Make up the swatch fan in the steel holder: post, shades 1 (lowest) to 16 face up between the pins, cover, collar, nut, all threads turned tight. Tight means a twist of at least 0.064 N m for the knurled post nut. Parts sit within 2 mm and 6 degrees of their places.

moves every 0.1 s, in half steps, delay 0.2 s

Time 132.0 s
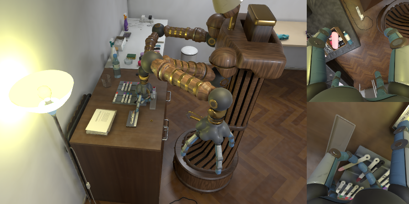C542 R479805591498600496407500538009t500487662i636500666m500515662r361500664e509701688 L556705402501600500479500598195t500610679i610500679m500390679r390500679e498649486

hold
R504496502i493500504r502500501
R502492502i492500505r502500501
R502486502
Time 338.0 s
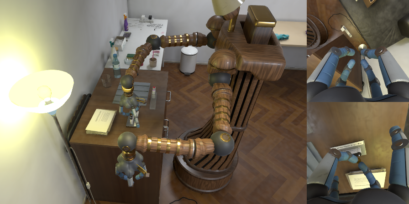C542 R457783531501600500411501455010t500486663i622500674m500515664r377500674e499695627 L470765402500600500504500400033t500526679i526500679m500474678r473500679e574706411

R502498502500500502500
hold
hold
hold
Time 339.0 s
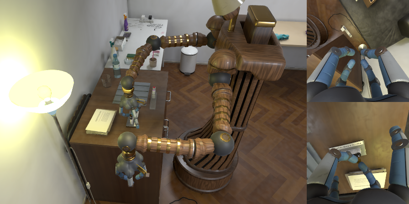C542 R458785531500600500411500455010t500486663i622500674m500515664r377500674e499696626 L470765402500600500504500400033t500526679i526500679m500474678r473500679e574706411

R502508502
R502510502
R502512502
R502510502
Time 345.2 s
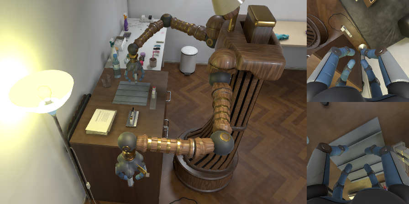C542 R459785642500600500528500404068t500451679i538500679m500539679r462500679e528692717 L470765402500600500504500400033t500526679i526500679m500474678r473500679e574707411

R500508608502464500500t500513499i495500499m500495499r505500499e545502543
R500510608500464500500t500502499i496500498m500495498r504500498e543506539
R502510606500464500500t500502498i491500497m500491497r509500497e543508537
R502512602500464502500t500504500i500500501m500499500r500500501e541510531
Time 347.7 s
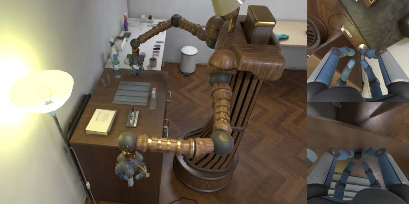C542 R459800685501600500580499440040t500470679i530500679m500530679r470500679e548701734 L470765402500600500504500400033t500526679i526500679m500474678r473500679e574707411

hold
hold
hold
Rt500505500i495500500m500495500r505500500
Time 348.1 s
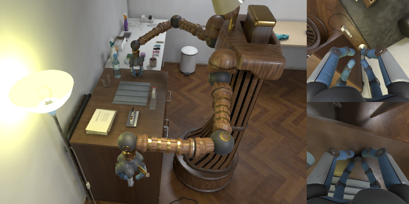C542 R459803685500600500580500440039t500471679i530500679m500530679r470500679e547702733 L470765402500600500504500400033t500526679i526500679m500474678r473500679e574706411

Rt500511500i489500500m500490500r511500500
Rt500512500i488500500m500488500r512500500
R502500502t500501500i497500499m500497499r503500499
Rt500503497i494500496m500493496r506500496
Rt500504497i493500496m500493496r507500496
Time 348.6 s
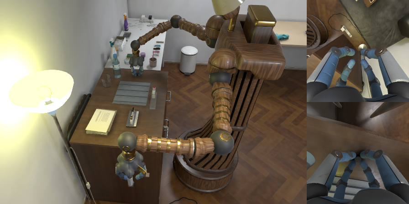C542 R459803685500600500580500440023t500480679i522500679m500522679r479500679e547702733 L470765402500600500504500400033t500526679i526500679m500474678r473500679e574706411

hold
hold
R502486502
R502474502
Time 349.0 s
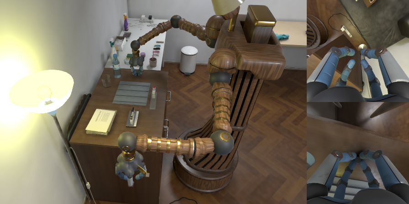C542 R459803685500600500580500440021t500480678i520500678m500520678r480500678e547702733 L470765402500600500504500400033t500526679i526500679m500474678r473500679e574706411

R502460502
R502450500e498472500
R502440500500492500500e498464498
R504434496500486500500e496464496
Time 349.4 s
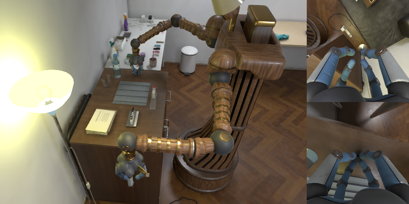C542 R459798685500600500580500440021t500480678i520500678m500520678r480500678e548700734 L470765402500600500504500400033t500526679i526500679m500474678r473500679e574706411

R504430472500484500500e489464491
R502430444500482500500e477466482
R502456420500482498500e462480471
R502482402500484498500e453492464
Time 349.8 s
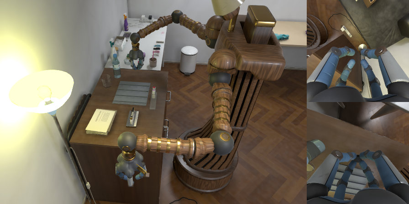C542 R460784683500600500585500447021t500480678i520500678m500520678r480500678e548691734 L470764402500600500504500400033t500526679i526500679m500474678r473500679e574707411

R504496395500484500500e447502458
R504498395498482500500e446506456
R504498397498482500500e444508450
R504500397500482500500e446506448
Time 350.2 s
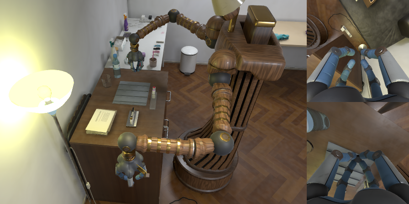C542 R459778659500600500592500461021t500480678i520500678m500520678r480500678e536688725 L470765402500600500504500400033t500526679i526500679m500474678r473500679e574706411

R504500395498484500500e443504440
R504498395498484500500
R504498397498482500500
R504498397498482500500e446510430
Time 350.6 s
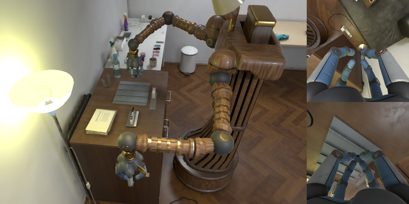C542 R460778639500600500596500471021t500480678i520500678m500520678r480500678e528688716 L470765402500600500504500400033t500526679i526500679m500474678r473500679e574707411

R504500397500484500500e448506426
R504500395500484502500e450504420
R504500395498484502500e454510419
R504498397498482500500e457510417
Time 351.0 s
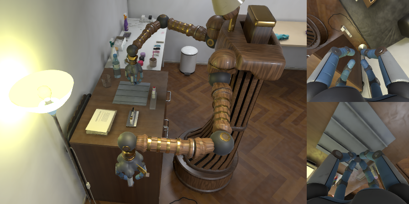C542 R460778615501600500599499484021t500480678i520500678m500520678r480500678e516689701 L470764402500600500504500400033t500526679i526500679m500474678r473500679e574706411

R504498397498482500500e461506415
R504498397500484502500
R504496397500484502500
R504498397498482500500e473510408
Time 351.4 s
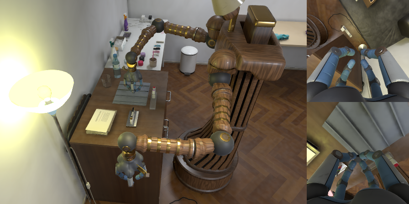C542 R460778589501600500600499499021t500480678i520500678m500520678r480500678e505691679 L470765402500600500504500400033t500526679i526500679m500474678r473500679e574707411

R504498395498482500500e476508404
R504498395498484502500e480510401
R504498397498484502500e484512397
R504500397500484502500e490516394
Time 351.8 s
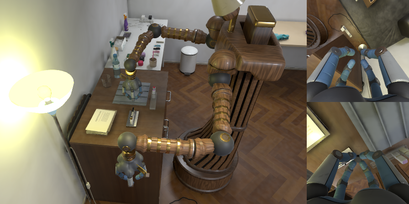C542 R460778568501600500599499511021t500480678i520500678m500520678r480500678e500692663 L470765402500600500504500400033t500526679i526500679m500474678r473500679e574707411

R504498397498482502500e493512390
R504498401498482502500e500510396
R504498423498484502500e504508417
R504502448498484502500
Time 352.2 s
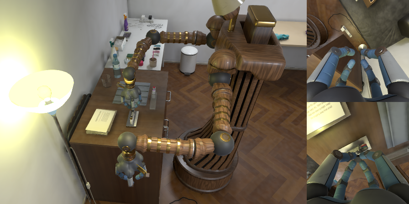C542 R460778545501600500597499524021t500480678i520500678m500520678r480500678e498694641 L470765402500600500504500400033t500526679i526500679m500474678r473500679e574706411

R501502468498488502500
R500502480498492502500
R501502490
R502500500
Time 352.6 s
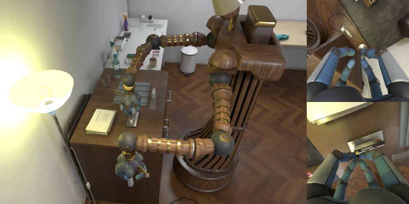C542 R460779531500600500594500535021t500480678i520500678m500520678r480500678e499696628 L470765402500600500504500400033t500526679i526500679m500474678r473500679e574706411

hold
hold
hold
hold
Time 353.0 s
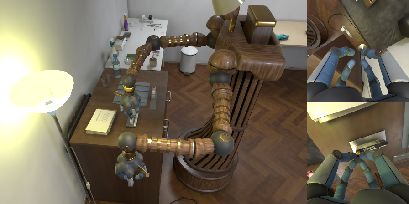C542 R460779529500600500593500536021t500480678i520500678m500520678r480500678e499696627 L470765402500600500504500400033t500526679i526500679m500474678r473500679e574706411

hold
R496504504502498500500
R490510507
R494510504500500500500t500503499i493500497m501494497r507501497
R500508502
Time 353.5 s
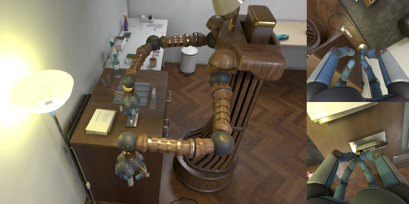C542 R459780530500600501593500537021t500480678i520500678m500520678r480500678e499696626 L470765402500600500504500400033t500526679i526500679m500474678r473500679e574706411

R502508502
R502510504
R502510502
R502508502
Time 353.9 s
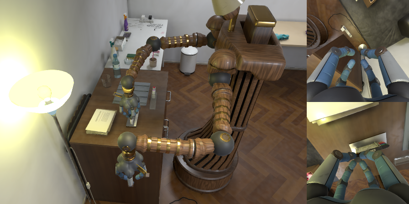C542 R458783530500600500593500537021t500480678i520500679m500520678r480500678e499698626 L470765402500600500504500400033t500526679i526500679m500474678r473500679e574706411

R504506502
R504504502
R502502502
hold
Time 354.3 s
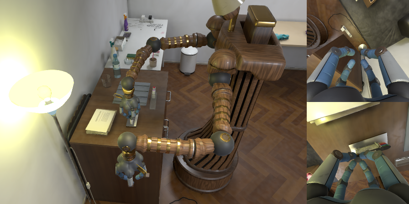C542 R458785530500600500593500537021t500480678i520500679m500520678r480500678e499700626 L470765402500600500504500400033t500526679i526500679m500474678r473500679e574706411

hold
R504500502500540500500e501498488
R502500502500578500500
R502498502500590500500e501502488
R502498502500592500500i493501496m499494497r506499496
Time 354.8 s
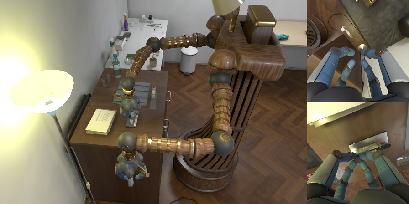C542 R458785530500600500597500525021t500480678i520500678m501520678r480500678e499699626 L470765402500600500504500400033t500526679i526500679m500474678r473500679e574707411

R502500502500592500500e501496490
R502500502500592500500
R502498502500592500500
R504498502500592500500e501502490
